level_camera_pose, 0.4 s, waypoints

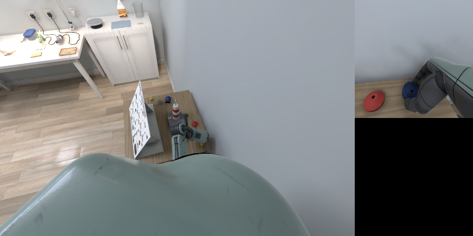R 156 820 377, 12 92 37, 95 0 -31, 30, tips 19 22 149, 19 89 150, 8 53 79, -13 49 71. Base. Head 35 58. Camera 1609, 0 85 53, 100 0 0
R539705344512592537595500469030t500500500i500500500m500500500r500500500 B500500500 E500500

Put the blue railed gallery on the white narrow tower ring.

R533687348504592540599500489015t501513498i502487498m500501497r500501498
